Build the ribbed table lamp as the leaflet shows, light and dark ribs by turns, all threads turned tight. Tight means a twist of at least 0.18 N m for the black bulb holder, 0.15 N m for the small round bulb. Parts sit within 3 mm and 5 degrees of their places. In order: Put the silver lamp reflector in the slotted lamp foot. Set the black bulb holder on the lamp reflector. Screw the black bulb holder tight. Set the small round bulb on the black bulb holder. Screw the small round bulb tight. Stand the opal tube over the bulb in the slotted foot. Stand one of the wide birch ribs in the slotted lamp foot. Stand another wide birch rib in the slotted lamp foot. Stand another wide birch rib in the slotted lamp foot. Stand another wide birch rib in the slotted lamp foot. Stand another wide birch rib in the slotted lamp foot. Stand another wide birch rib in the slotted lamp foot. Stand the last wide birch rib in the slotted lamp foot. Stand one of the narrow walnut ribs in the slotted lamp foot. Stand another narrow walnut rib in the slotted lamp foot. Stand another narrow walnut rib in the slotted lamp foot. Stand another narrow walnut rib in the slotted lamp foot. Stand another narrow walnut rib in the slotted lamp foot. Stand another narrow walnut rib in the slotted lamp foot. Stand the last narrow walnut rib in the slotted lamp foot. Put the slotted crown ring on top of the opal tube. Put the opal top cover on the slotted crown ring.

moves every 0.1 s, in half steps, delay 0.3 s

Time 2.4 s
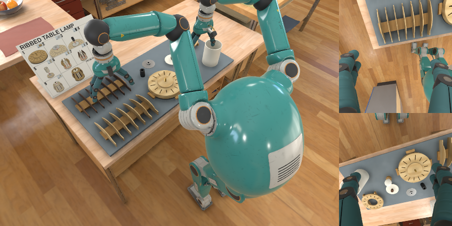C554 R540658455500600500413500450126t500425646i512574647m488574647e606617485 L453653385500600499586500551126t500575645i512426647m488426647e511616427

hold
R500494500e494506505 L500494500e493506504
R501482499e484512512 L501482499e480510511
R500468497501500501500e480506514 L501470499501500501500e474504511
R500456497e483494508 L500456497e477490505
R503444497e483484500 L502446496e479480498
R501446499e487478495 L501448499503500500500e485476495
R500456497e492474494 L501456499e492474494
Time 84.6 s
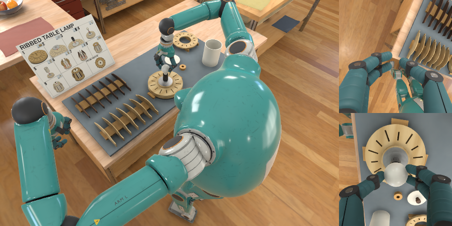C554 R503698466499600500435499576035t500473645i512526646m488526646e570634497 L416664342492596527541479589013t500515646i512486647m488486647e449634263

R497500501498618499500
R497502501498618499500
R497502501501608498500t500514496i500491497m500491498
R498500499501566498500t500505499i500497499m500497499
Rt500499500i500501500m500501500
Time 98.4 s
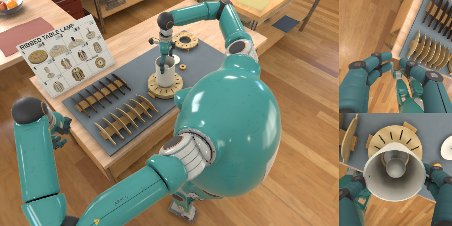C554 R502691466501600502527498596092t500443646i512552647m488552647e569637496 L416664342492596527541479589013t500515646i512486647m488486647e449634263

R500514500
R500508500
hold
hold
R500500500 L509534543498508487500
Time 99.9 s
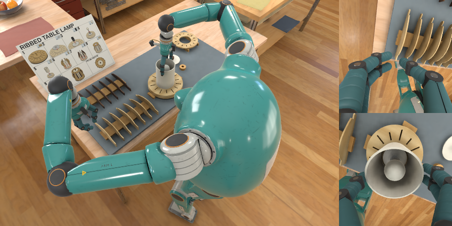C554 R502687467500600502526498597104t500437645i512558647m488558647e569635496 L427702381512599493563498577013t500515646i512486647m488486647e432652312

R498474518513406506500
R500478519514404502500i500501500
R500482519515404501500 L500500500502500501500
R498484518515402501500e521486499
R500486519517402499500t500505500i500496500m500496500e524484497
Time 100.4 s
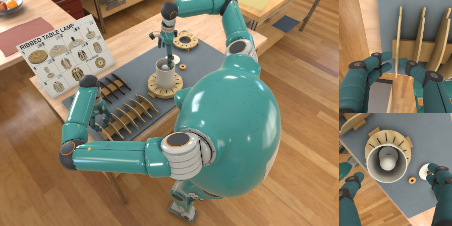C554 R502678471492599508456489589118t500432645i512566647m488567647e574631496 L429714385501598481572512569013t500515646i512486647m488486647e434655322

R501490517518404497500t500513500i500488500m500488500e522488497
R498490518518404497500
R498492518518404496500t500509500i500489500m500489500
R501492517518404496500t500505500i500489500m500489500
R501490515518404496500t500504500i500488500m500489500
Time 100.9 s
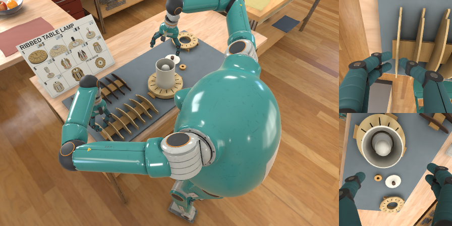C554 R502674476484598512403482516103t500439646i512560647m488560647e580628496 L429714385501598482572512569013t500515646i512486647m488486647e434655321

R501488515518404496500t500505500i500488500m500489500
R499486515520404498500t500507500i500488500m500488500
R501486517520404498500t500508500i500488500m500488500
R501486515520404498500t500509500i500488500m500488500
R501486515520404498500t500509500i500488500m500488500
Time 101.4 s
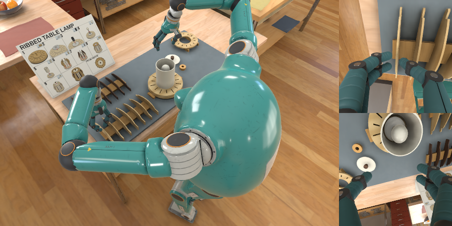C554 R501671480478597511429491430079t500448646i512544647m488544647e586626495 L429715385501598482572512569013t500515646i512486647m488486647e434655321

R500484513520404498500t500508500i500488500m500488500e516484495
R502484513521404501500t500511500i500488500m500488500e515488494
R502486513520404502500t500512500i500487500m500487500e516492495
R501488515520404502500t500512500i500489500m500489500 L500498500
R499492515520404504500t500512500i500494500m500494500
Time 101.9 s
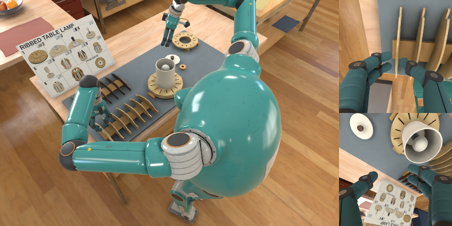C554 R502667485472596504522511403046t500462646i512525647m488526647e590623494 L429715385501598482572512569013t500515646i512486647m488486647e433656321

R500490513519412506500t500513500i500496500m500496500
R501492509511446504500t500507500
R501498503504480501500t500503499i500496499m500495499
Rt500504500i500500499m500499500
Rt500504499i500498499m500497499
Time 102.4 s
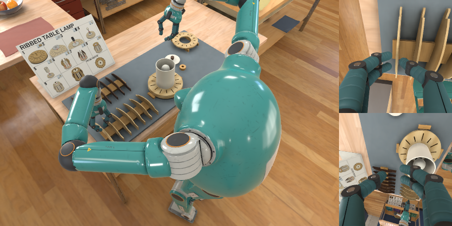C554 R502664488469595496581524447019t500479646i512515647m488516647e593623493 L429715385501598482572512569013t500515646i512486647m488486647e433655321

Rt500509497i500495498m500495498 L500502500
Rt500501499i500500501m500500499 L503510499501500492500
Rt500500501i500502501m500503501 L503520497501500485500
Rm500504501 L501528496
L501530498t500496500i500504500m500504500
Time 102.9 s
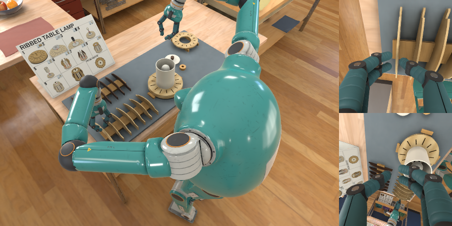C554 R502664488469595495583525451008t500486644i512511645m488511646e593623493 L429715385502598482572511569013t500515646i512486647m488486647e434656321

L502520501t500495500i500505500m500505500
L502510501t500495500i500505500m500505500
L500504500t500495500i500505500m500505500
Lt500495500i500505500m500505500
Lt500499500i500506500m500505500
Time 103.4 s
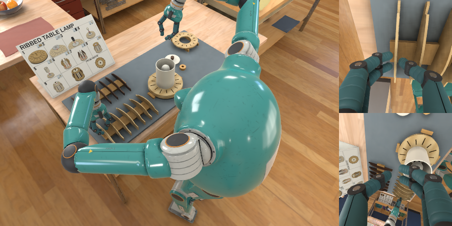C554 R502664488469595495583525451013t500484646i512514647m488514646e593623493 L429721384507598482572507569006t500512646i512489647m488489647e434659321

Lt500495498i500504498m500504498
L500496500t500491495i500507496m500507496
L500464500t500486493i500508495m500508495
L505430504503500497500
R500498500 L537426514512492489500t500487494i500510496m500509496
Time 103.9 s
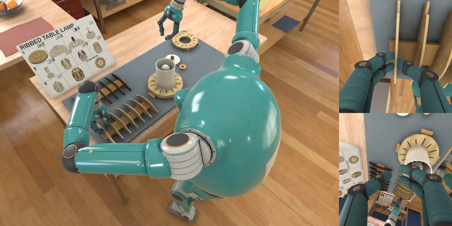C554 R502664488469595495583525451013t500484646i512514647m488514646e593623493 L429721384507598482572507569001t500510646i512492647m488493647e434659321

L572440526521482480500m500510496
L592454539530474472500
L599462552537470470500
L592476572541472471500
L579486591547476473500
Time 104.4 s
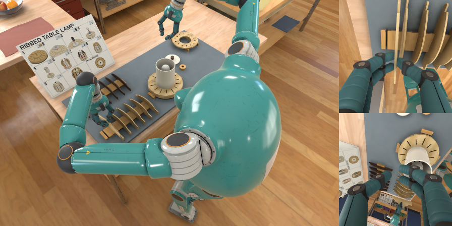C554 R502664488469595495583525451013t500484646i512514647m488514646e593623493 L440706389518598496566491575000t500508645i512492647m488492646e433656317

L570496601555484480500
L563500603563494487500
L563494584577506498500
L563486559588516514500
L554478528588524533500
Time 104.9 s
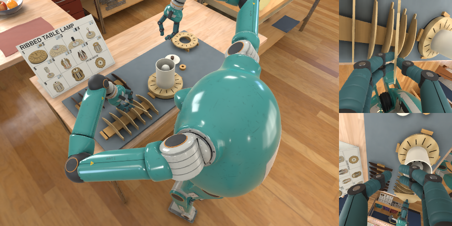C554 R502664488469595495583525451013t500484646i512514647m488514646e593623493 L463701413536583542543445571000t500508645i512492647m488492646e439672316

L546476507581526548500
L540482501574524558500
L538492506569522567500
L538500513562520573500
L540504519557516571500
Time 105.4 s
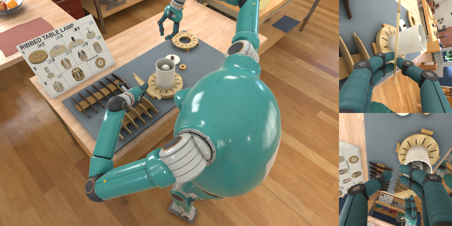C554 R502664488469595495583525451013t500484646i512514647m488514646e593623493 L478695424534542584570429507000t500508645i512492647m488492646e450690303

L539508540541512554500
L537516559525508533500
L528526556511504516500
L517532539503500505500
L506522519
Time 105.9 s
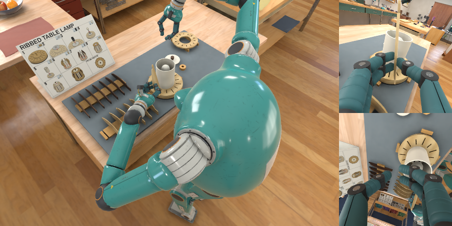C554 R502664488469595495583525451013t500484646i512514647m488514646e593623493 L489695432531516594595486471000t500508645i512492647m488492646e456696307

hold
hold
L500500500
hold
L500504500501498504500
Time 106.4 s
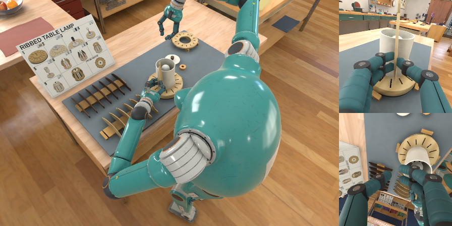C554 R502664488469595495583525451013t500484646i512514647m488514646e593623493 L492700439531515594595491470000t500508645i512492647m488492646e458699312

L499508502503496511500
L499510502502494513500
L498510499501494511500
L500508500502498507500
L500510500
L500512500
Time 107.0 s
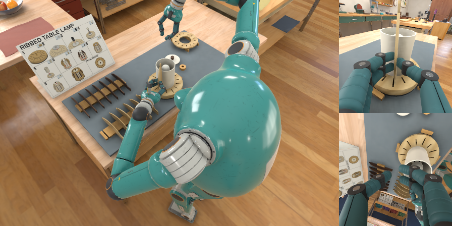C554 R502664488469595495583525451013t500484646i512514647m488514646e593623493 L492702440527516595596499473000t500508645i512492647m488492646e463703312

L500510500
hold
L498502499
hold
hold
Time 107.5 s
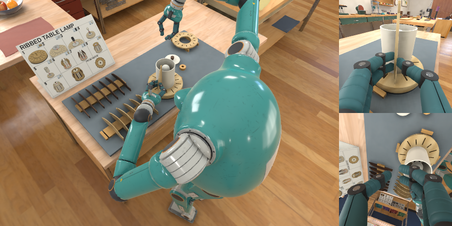C554 R502664488469595495583525451013t500484646i512514647m488514646e593623493 L492704440526516595596501473000t500508645i512492647m488492646e463703311

hold
L500516500
L500530500t500491496i500508496m500507497
L500524500t500497499i500503499m500502499
L500510500t500501500i500499500m500499500
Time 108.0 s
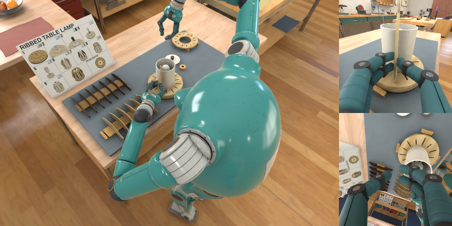C554 R502664488469595495583525451013t500484646i512514647m488514646e593623493 L491706440526517595596501473000t500508645i512492647m488493646e463703311

L499502497t500502500i500498500m500498500
R494502500501506504500 L496500488t500503500i500497500m500497500
R459508497499534521500 L485490461t500504500i500496500m500496500
R423514491496562539500 L471480436496498499500t500502500i500498500m500497500
R401514476489562551500 L447474426482496492500t500503500i500496500m500496500
